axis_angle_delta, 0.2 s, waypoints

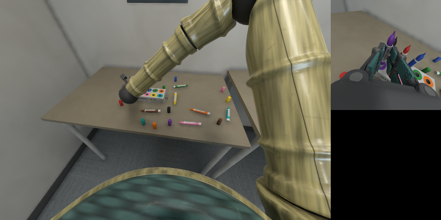R 692 309 118, 85 35 -39, 38 -93 0, 17. Base. Camera 129 11 518, 68 10 -72, 14 -99 0

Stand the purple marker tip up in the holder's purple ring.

position: 0.0 0.0 -1.7; gripper: 0.0
base: 0.0 0.0 0.0
